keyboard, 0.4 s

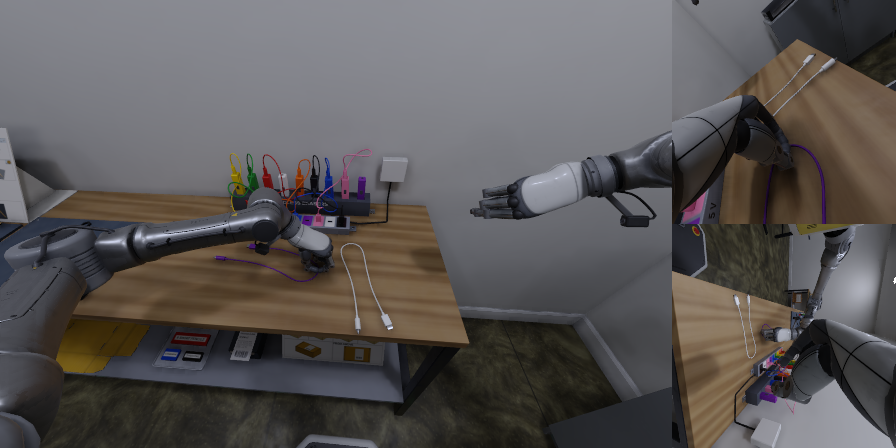R 305 313 391, -32 67 67, -90 0 -43, 15, tips 15 28 134, 17 73 136, 7 47 80, -11 43 71. L -52 549 411, 0 100 0, -100 0 4, 0, tips 19 -47 123, 19 -59 124, 7 -48 70, -11 -45 63. Base. Head 4 42. Camera 555, 0 67 74, 100 0 0

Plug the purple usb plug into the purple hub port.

R> x1 L> z10 thumb -2 13 1 index -1 -10 1 middle 0 2 6 ring 0 1 6
